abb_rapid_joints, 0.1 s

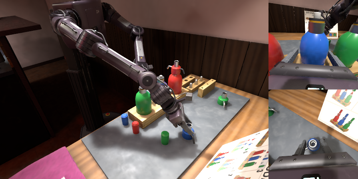R joints 79 31 -124 35 -18 18 -72, 762 -384 70, 60 11 -80, 18 -98 0, 50. L joints 60 0 -115 59 28 -20 -101, 602 -216 104, 71 -68 -21, -69 -72 0, 104. Torso joints 782. Base. Camera 744 -907 585, -34 78 -53, 93 35 -8
T_ROB_R: MoveAbsJ [79.4,31.4,-123.9,34.8,-17.8,17.6,-71.6], vmax, fine, tool0;
T_ROB_R: g_MoveTo 49.6;
T_ROB_L: MoveAbsJ [60.1,0.1,-114.8,59.5,28.2,-19.8,-101.2], vmax, fine, tool0;
T_ROB_L: g_MoveTo 104.4;
Set_torso [782.0];
Set_base [0.0,0.0,0.0];

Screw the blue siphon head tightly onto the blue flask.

T_ROB_R: MoveAbsJ [79.3,31.3,-123.9,34.4,-17.8,17.9,-71.6], vmax, fine, tool0;
T_ROB_R: g_MoveTo 11.6;
T_ROB_L: MoveAbsJ [60.2,0.2,-114.8,59.5,28.0,-19.8,-101.1], vmax, fine, tool0;
T_ROB_L: g_MoveTo 64.4;
